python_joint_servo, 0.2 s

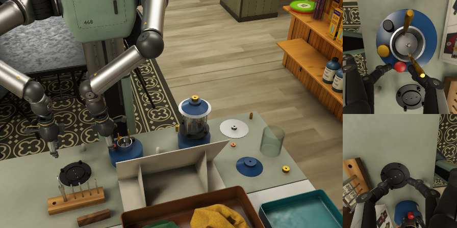R joints 88 52 -124 114 -57 -15 -28, 405 -281 134, 0 0 -100, -100 7 0, 30, tips 0 -25 145, 23 103 129, 0 23 147, -23 103 129. L joints 79 -11 -122 81 -68 -4 0, 386 -52 91, -3 15 -99, 100 -8 -4, 34, tips 0 27 145, 23 -99 132, 0 -25 147, -23 -99 132. Torso joints 904. Base. Camera 1524 -75 1146, -75 19 -63, 26 96 -2
right.servo_j([1.539, 0.914, -2.168, 1.998, -1.000, -0.264, -0.492])
right.gripper.move(0.030)
right.move_thumb(0.000, -0.025, 0.145)
right.move_index(0.023, 0.103, 0.129)
right.move_middle(0.000, 0.023, 0.147)
right.move_ring(-0.023, 0.103, 0.129)
left.servo_j([1.383, -0.193, -2.122, 1.422, -1.189, -0.075, -0.003])
left.gripper.move(0.034)
left.move_thumb(0.000, 0.027, 0.145)
left.move_index(0.023, -0.099, 0.132)
left.move_middle(0.000, -0.025, 0.147)
left.move_ring(-0.023, -0.099, 0.132)
torso.move(0.904)
base.move(0.000, 0.000, 0.000)

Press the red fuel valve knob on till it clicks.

right.gripper.move(0.031)
right.move_thumb(0.000, -0.025, 0.144)
right.move_index(0.023, 0.102, 0.130)
right.move_ring(-0.023, 0.102, 0.130)
left.servo_j([1.399, -0.188, -2.106, 1.443, -1.203, -0.068, 0.008])
left.gripper.move(0.030)
left.move_thumb(0.000, 0.023, 0.145)
left.move_index(0.023, -0.102, 0.129)
left.move_middle(0.000, -0.021, 0.147)
left.move_ring(-0.023, -0.103, 0.129)
